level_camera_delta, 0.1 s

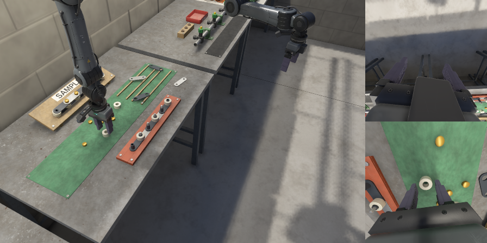R -323 833 782, 0 100 0, -91 0 42, 45. L 522 685 1080, 0 100 0, -65 0 -76, 94. Base. Camera 1726, 1 71 71, 100 -2 0

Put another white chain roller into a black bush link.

R501502500 L500500500 B500500500
